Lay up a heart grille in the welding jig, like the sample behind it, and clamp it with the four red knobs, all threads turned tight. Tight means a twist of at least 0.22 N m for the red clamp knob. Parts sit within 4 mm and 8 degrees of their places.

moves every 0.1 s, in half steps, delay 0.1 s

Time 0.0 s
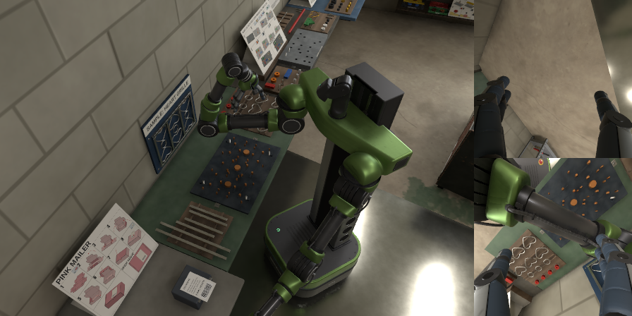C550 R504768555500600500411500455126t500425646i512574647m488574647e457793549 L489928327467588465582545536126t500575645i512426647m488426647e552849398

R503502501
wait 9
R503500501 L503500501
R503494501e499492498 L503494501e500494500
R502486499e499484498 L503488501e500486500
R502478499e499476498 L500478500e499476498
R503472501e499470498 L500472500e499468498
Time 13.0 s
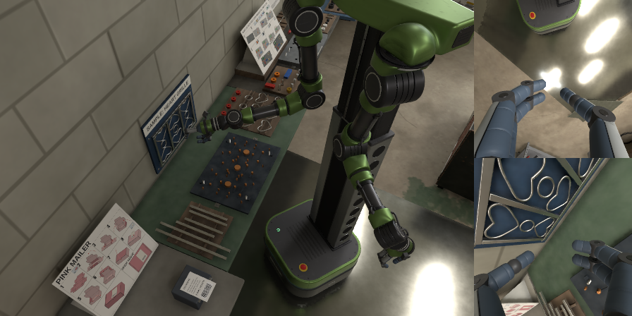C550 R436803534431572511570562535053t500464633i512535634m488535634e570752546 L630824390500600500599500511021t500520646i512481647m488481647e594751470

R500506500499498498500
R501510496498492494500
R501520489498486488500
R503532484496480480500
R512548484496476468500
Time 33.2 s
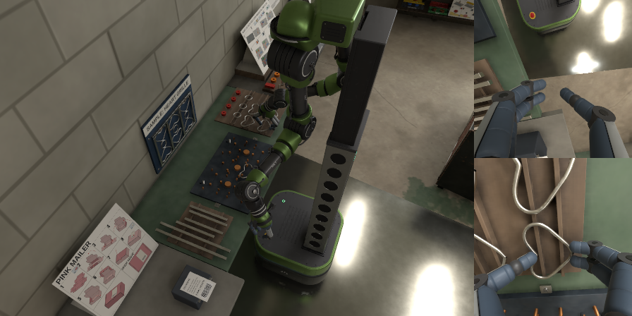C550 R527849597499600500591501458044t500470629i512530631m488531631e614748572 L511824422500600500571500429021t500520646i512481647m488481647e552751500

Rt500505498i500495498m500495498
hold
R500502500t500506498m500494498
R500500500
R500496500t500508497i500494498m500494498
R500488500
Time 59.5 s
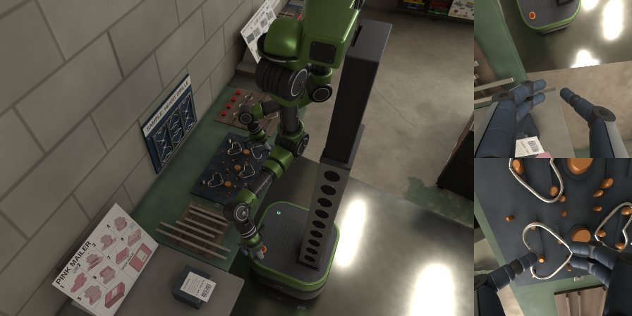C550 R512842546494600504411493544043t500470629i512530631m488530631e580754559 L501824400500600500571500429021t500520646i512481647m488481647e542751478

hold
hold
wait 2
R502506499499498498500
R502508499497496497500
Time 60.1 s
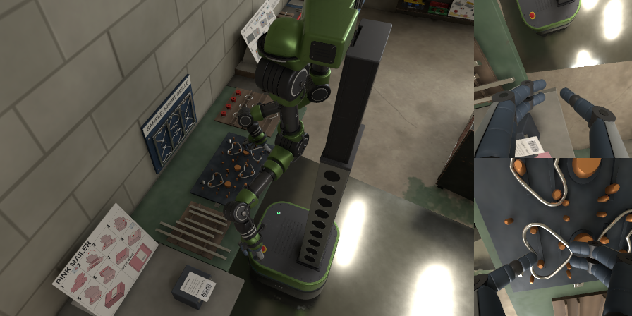C550 R511844545494600503410493543043t500470629i512530631m488530631e578754559 L501824400500600500571500429021t500520646i512481647m488481647e542751478

R502514499
R502518499
R500520500
R500520500
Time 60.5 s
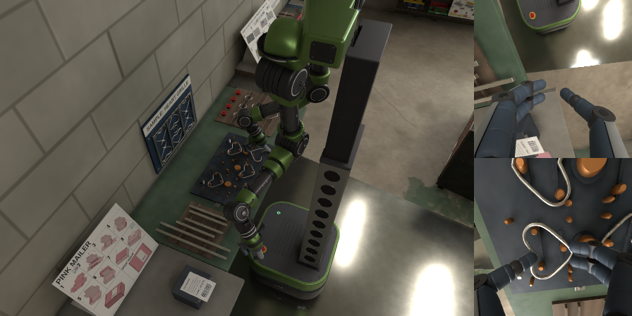C550 R512846545495600502409495541043t500470629i512530631m488530631e577754558 L501824400500600500571500429021t500520646i512481647m488481647e542751478

R500518500
R500514500
R500510500
hold
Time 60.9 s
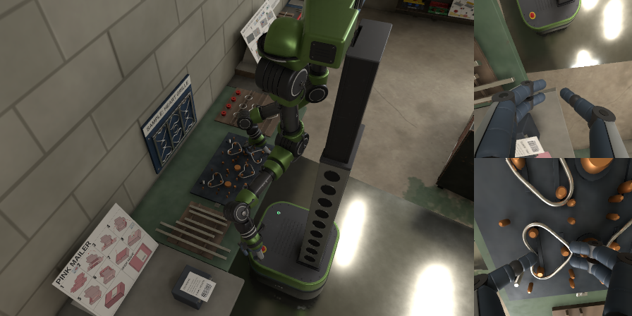C550 R512849545495600502409495541043t500470629i512530631m488530631e575754558 L501824400500600500571500429021t500520646i512481647m488481647e542751478

R502504499
R502504499
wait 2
Rt500505499i500496499m500495499
R500502500t500500501i500499500m500499500
R500500500t500498500i500502500m500502500
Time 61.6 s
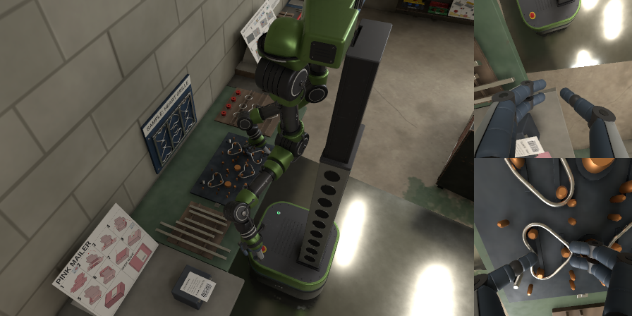C550 R512850545495600502409494541043t500470629i512530631m488530631e575754558 L501824400500600500571500429021t500520646i512481647m488481647e542751478

R500498500t500497501i500503501m500503501
R500492500t500498501
R501482502t500500499i500501500m500500499
R501464502500502500500t500498503i500502503m500502503
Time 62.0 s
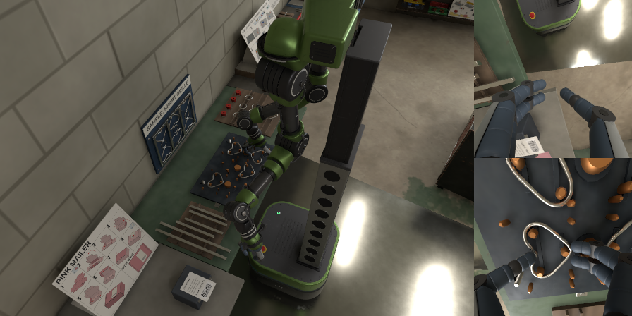C550 R512849545495600502409495541048t500467629i512533632m488533631e575754558 L501824400500600500571500429021t500520646i512481647m488481647e542751478

R503450505500508500500t500497503
R508448518500522500500
R514460535499542498500
R520478557499568498500
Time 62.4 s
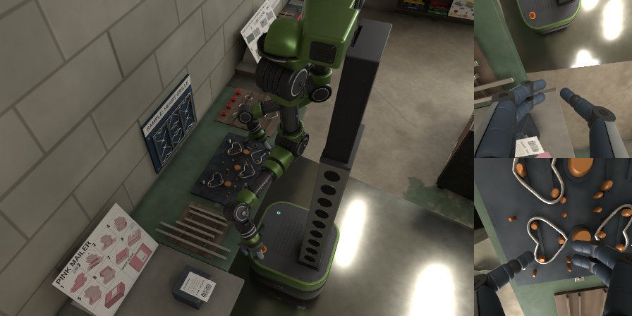C550 R512840547495600502413495548053t500465632i512535634m488535634e579754559 L501824400500600500571500429021t500520646i512481647m488481647e542751478

R525492574499590498500t500500501
R531498587499606498500
R535500594500614500500
R536502598500618500500
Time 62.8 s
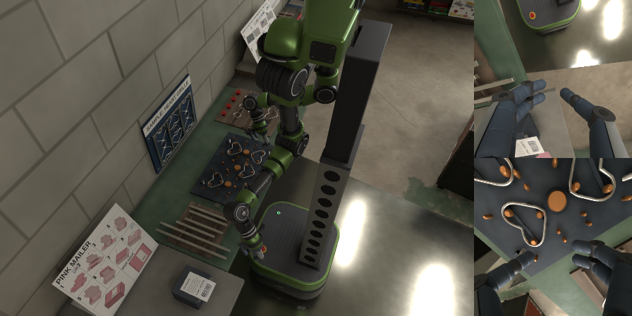C550 R517838560498600503450497587053t500465633i512535634m488535634e587753555 L501824401500600500571500429021t500520646i512481647m488481647e542751478

R536502598500618500500
R534502599500618500500
R534502599500618500500
R534502599500620500500
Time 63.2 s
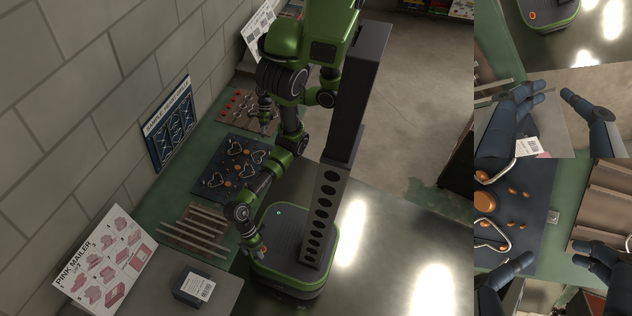C550 R523838577500600502520498598053t500465633i512535634m488535634e590752546 L501824400500600500571500429021t500520646i512481647m488481647e542751478

R536504598500620500500
R535502600501620502500
R535502600501618502500
R535502600501618502500
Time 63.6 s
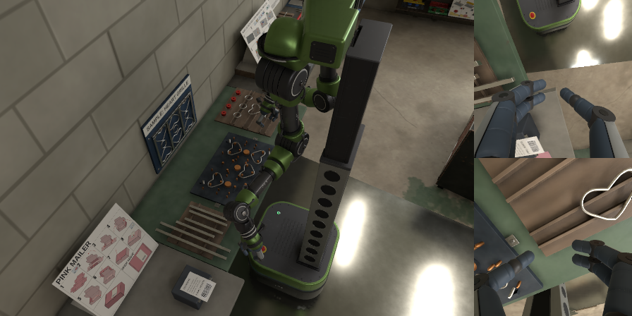C550 R529838595501600500580499560053t500465633i512535634m488535634e586751538 L501824400500600500571500429021t500520646i512481647m488481647e542751478

R534502599501618502500
R533502595503612501500
R529504588503604501500
R525514572503584501500
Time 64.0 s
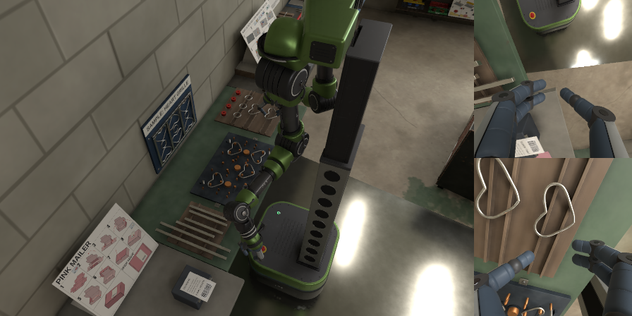C550 R535838611500600499600500494053t500465633i512535634m488535634e581751536 L501824400500600500571500429021t500520646i512481647m488481647e542751478

R518524553502562499500
R511530533502536499500
R505528515502518499500
R503520505
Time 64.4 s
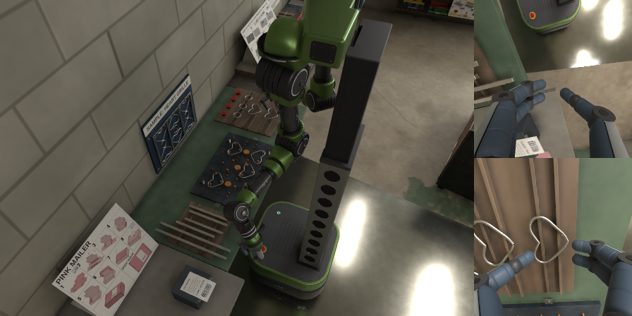C550 R538842620500600499592500460053t500465633i512535634m488535634e579752538 L501824401500600500571500429021t500520646i512481647m488481647e542751478

hold
R500504500
hold
hold
R500508500
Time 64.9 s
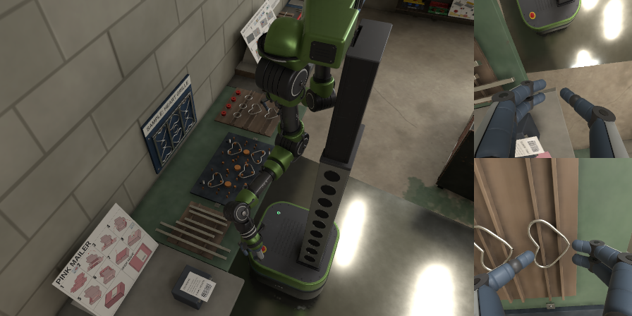C550 R538843620500600500591500458053t500465633i512535634m488535634e579752539 L501824400500600500571500429021t500520646i512481647m488481647e542751478

R498516501
R498524501
R498526501t500503496i500497496m500497496
R500526500t500503499i500498499m500498499
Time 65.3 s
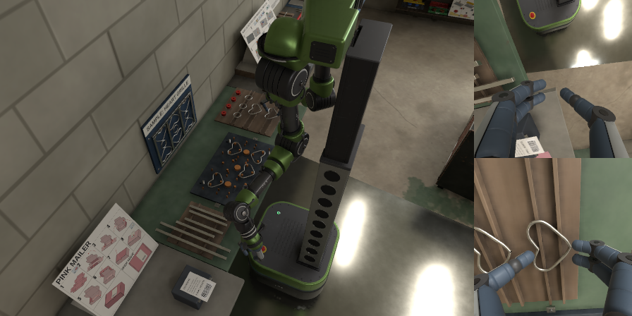C550 R538846621500600500591500458053t500465633i512534634m488535634e578752540 L501824400500600500571500429021t500520646i512481647m488481647e542751478

R500522500t500502497i500498497m500498497
R500516500t500503499i500498499m500498499
R500510500t500499500i500501500m500501500
Rt500503499i500498500m500498500
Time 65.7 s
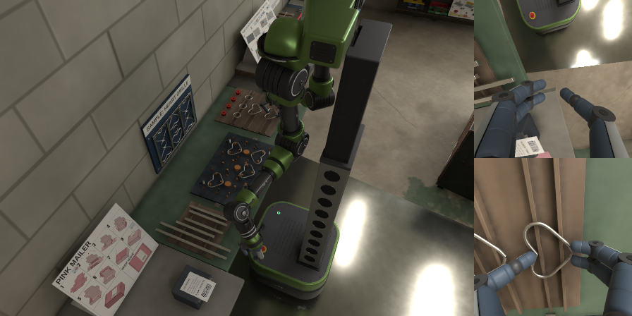C550 R538849621500600500591500458046t500468630i512532631m488532631e578753541 L501824400500600500571500429021t500520646i512481647m488481647e542751478

Rt500503499i500497499m500497499
R502504499i500497499m500497499
Rt500503498i500497498m500496498
hold
Rt500504499i500496499m500496499
Rt500504499i500496499
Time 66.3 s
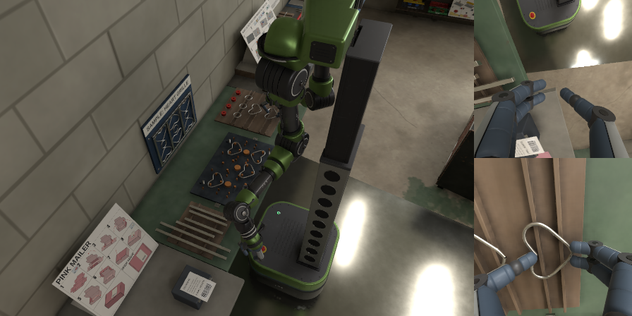C550 R538849621500600500591500458044t500470629i512531631m488530631e578753541 L501824400500600500571500429021t500520646i512481647m488481647e542751478

Rt500505499m500496499
hold
Rt500506498i500495498m500495498
hold
Rt500507497i500494498m500494498
hold
R500502500t500508497i500493498m500493498
R500498500
R500492500t500510497i500492498m500492498
R499482498
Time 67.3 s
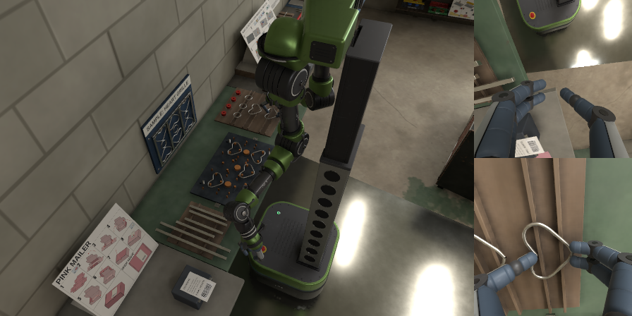C550 R538849621500600500591500458043t500470629i512530630m488530630e578753541 L501824400500600500571500429021t500520646i512481647m488481647e542751478

R494468492500492500500
R487456482500482500500
R473460464500462500500
R461472445500444500500
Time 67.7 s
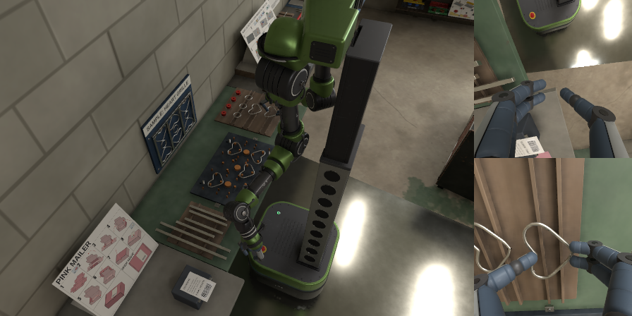C550 R537844619500600500593500462043t500470629i512530631m488530631e579752539 L501824401500600500571500429021t500520646i512481647m488481647e542751478

R446486426500424500500
R436494413500410500500
R430500405500402500500
R428502401498398501500
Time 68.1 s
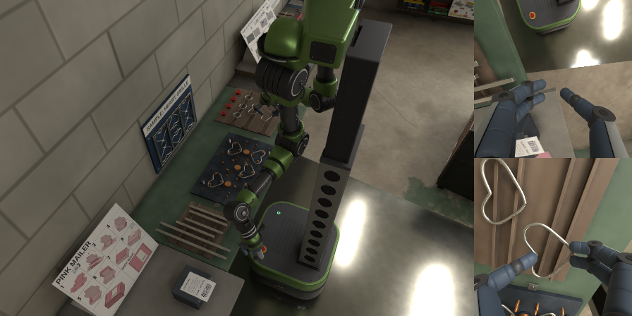C550 R528840608501600501600499502043t500470629i512530631m488530631e583751538 L501824400500600500571500429021t500520646i512481647m488481647e542751478

R428502401498398501500
R428502401498398501500
R428502401498398501500
R427504399498398501500
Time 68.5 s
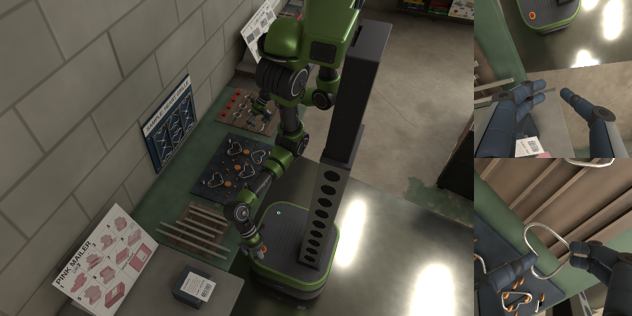C550 R516840591501600501580499559043t500470629i512530631m488530631e586752544 L501824400500600500571500429021t500520646i512481647m488481647e542751478

R426504402497398499500
R426502402497398499500
R426502402496398500500
R427502399496398500500
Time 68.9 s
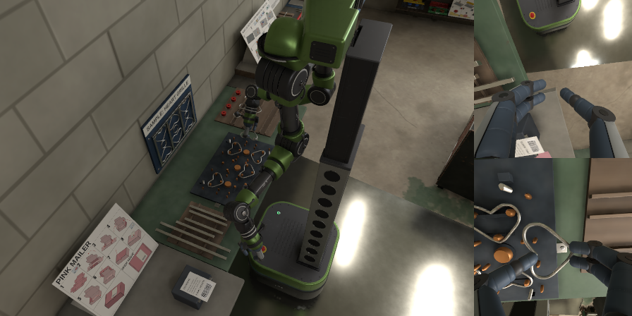C550 R503840574500600502531498595043t500470629i512530631m488530631e581754554 L501824400500600500571500429021t500520646i512481647m488481647e542751478

R427502399497396499500
R425502400498396501500
R425502400498398501500
R426500402497400499500
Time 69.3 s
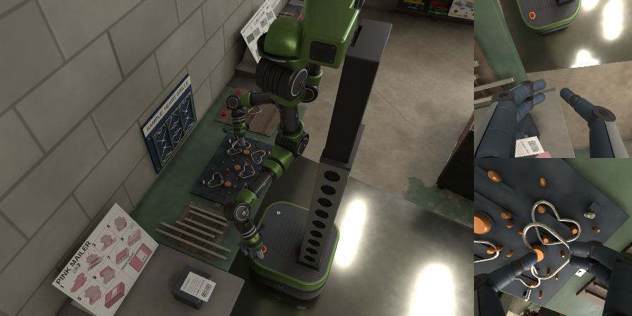C550 R490841556500600501469499595043t500470629i512530631m488530631e565754559 L501824401500600500571500429021t500520646i512481647m488481647e542751478

R432500406499404498500
R438502414499414498500
R451510432499430498500
R464518451498450501500
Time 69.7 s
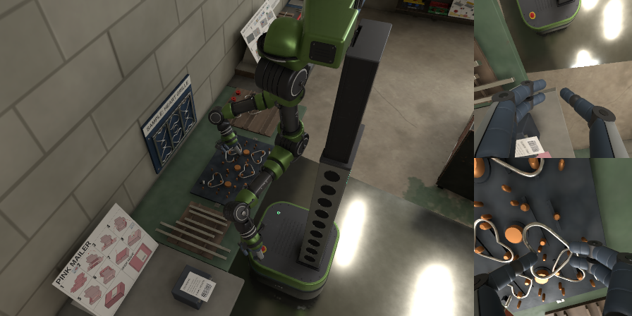C550 R478841540500600501422499562043t500470629i512530631m488530631e543750556 L501824400500600500571500429021t500520646i512481647m488481647e542751478

R480524472498470501500
R491524486
R498516496
R500508500500498500500
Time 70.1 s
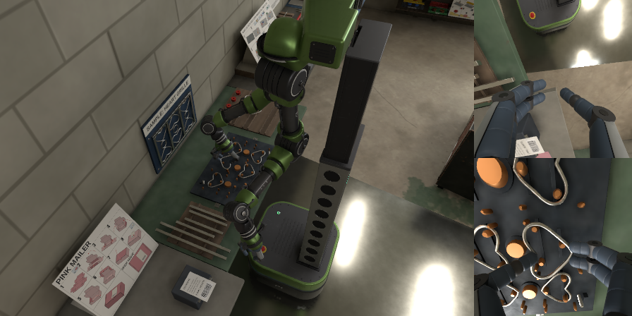C550 R473844533500600500410500543043t500470629i512530631m488530631e530744552 L501824400500600500571500429021t500520646i512481647m488481647e542751478

hold
R503502501500500500500
hold
hold
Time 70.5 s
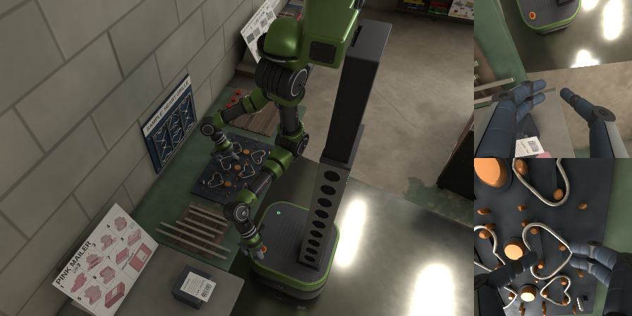C550 R473845533500600500409500542043t500470629i512530631m488530631e529744552 L501824400500600500571500429021t500520646i512481647m488481647e542751478

R502504499499500498500
R502508499497500497500t500510496
R502512499
R502516499
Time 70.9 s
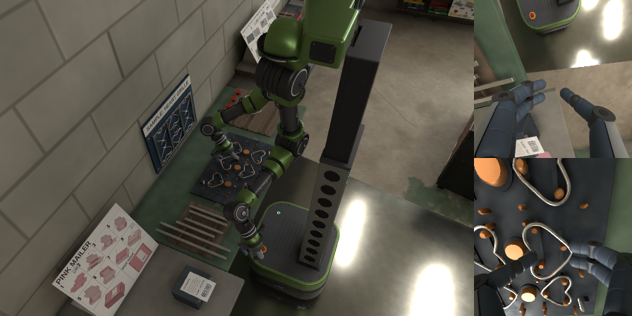C550 R474845533501600499409501542043t500470629i512530631m488530631e528743552 L501824400500600500571500429021t500520646i512481647m488481647e542751478

R500518500
R502520499
R500518500
R500514500
